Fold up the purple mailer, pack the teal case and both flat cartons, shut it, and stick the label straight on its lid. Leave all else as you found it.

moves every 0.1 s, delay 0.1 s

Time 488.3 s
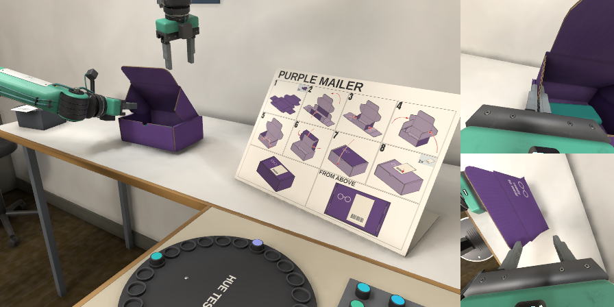C522 R463537506498598520572487568066e491441414 L423571528555521581583497444002e305528484

R477503515487487497500e466510537
R473503518489489497500e464513535
R465503523494494498500e462513534
R462503522
R470506506500500500500
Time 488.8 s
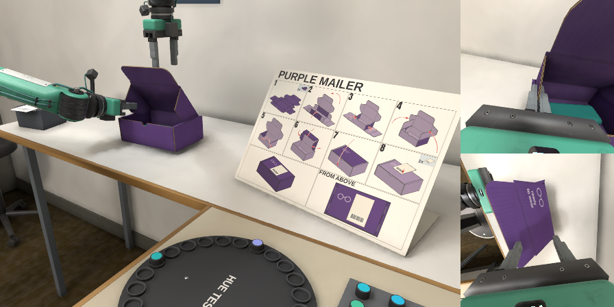C522 R450539515500600500557500582066e475446432 L423571528555521581583497444002e305528484

R482510489
R490517481
R492523483
R494528488e497514502
R498530495501500499500
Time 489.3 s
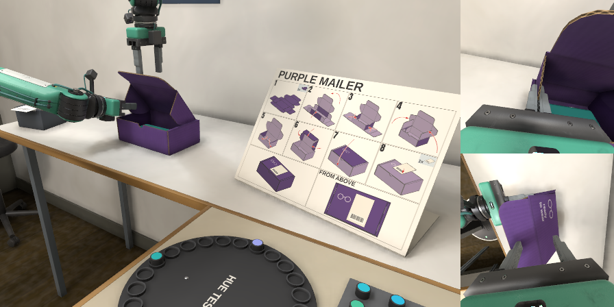C522 R439546513499600500557500582066e472449435 L423572528555520581583497444002e305528484

R502527501504500497500
R505523506508500495500
R507517509511500493500
R507514509511500493481
R505515507
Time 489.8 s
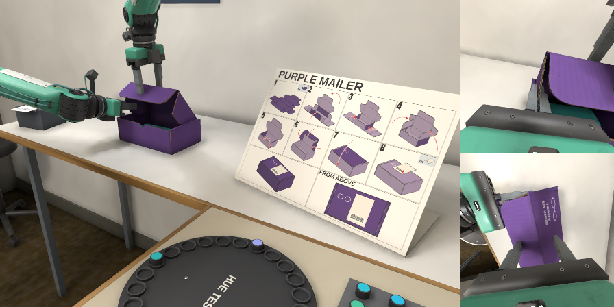C522 R439558513505600508557491582067e470454436 L423572528554521581583498445002e305528484

R505515506504500497479e496515502
R505511506508500494500e500512499
R504507505512500492500e503508497
Re502507498
hold
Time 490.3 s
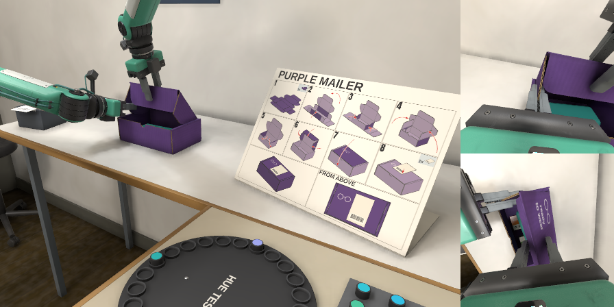C522 R441563517515596522554474580036e470457436 L423572528554521582584499445002e306528484

hold
R501500500501500499500
hold
hold
L500499499500500500500
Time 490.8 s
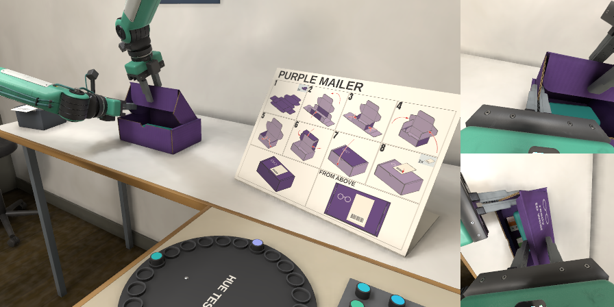C522 R442564517516596524554471579036e471457436 L423572528554522582584499445002e306528484

hold
hold
hold
L500499499500500500514
hold
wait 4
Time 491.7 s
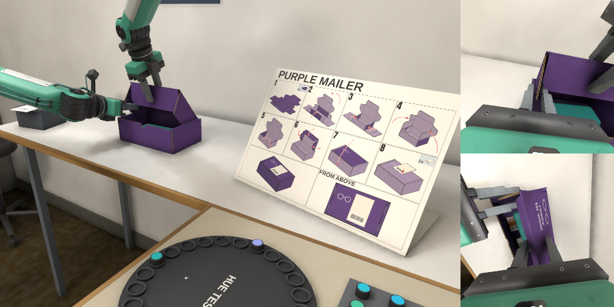C522 R442564517516596524554471579036e471457436 L423572528553522582584499446016e306528484

L498499498
L493498489498501499500
L487496480
R500504497504499498500e504509496 L487495479
R500508495507498496500e507513493 L490495484
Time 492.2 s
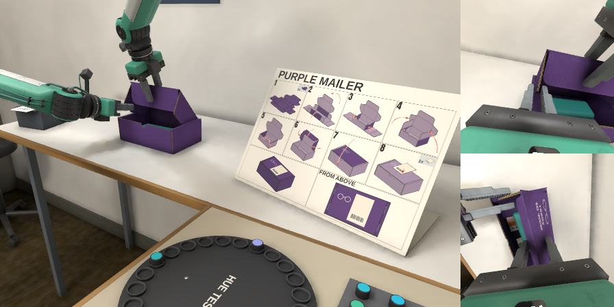C522 R442564517517595525554470579036e471457436 L419571523554523581583497445016e302529484

R501511493509498494500e506514494 L493496486
R502512493509498494500e504516496 L491496486500500500503
R500513493511499493500e504518495 L477494480e479500499
R498514493514500491500e503524494 L462492474501500501500e466496498
R496515493516500490500 L458492473503500505500e464494498
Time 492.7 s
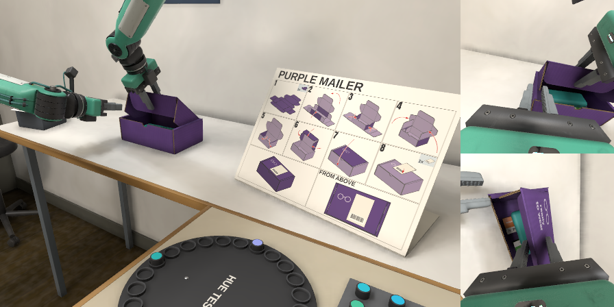C522 R442569515526587542547451573036e474463432 L411569515554523581583497445019e294529482

R496515493516500490500 L461493478505501510500e470493500
R497515494516500491500e497534493 L465495486507502514500e474491503
R497515495514500492500e499538489 L467497492509502516503e477489504
R497510494503500499500e501521492 L467498497509502517500e479487505
R498503494491500506500 L467498500509502518500e479485506
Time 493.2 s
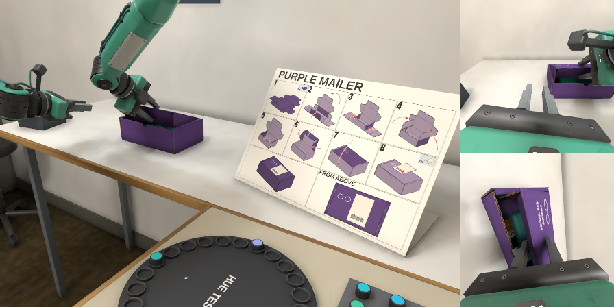C522 R440576512538569561537428558036e474480428 L389566507551525582579525444022e276524483

R498499495484500509500 L466499505509502518500e480485507
R497499495483500510506 L467501507509502518500e480485506
R497498496483500510500 L468501509509502517500e481484506
R498498496484500510513 L468501509509502517504e482483505
R497500494484500511500 L467501509509502518500e482484504
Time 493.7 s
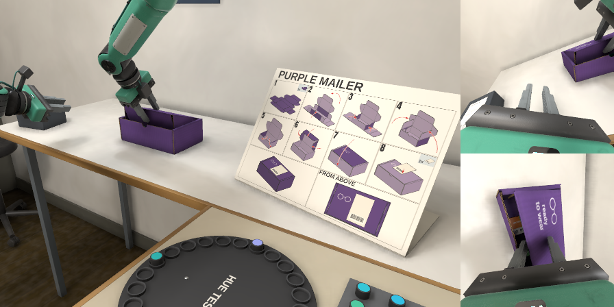C522 R439576510524589539548454575057e475472430 L372567511546527585564557448026e265515487

R496501491483500511509 L467501509509502518500e482484503
R495502490483500510500 L468501510509502518500e484484503
R495502491483500510504 L468500510509502517500e484483503
R496503492483500510500 L468500509509501517500
R497503493484500510500 L468501509509501518504
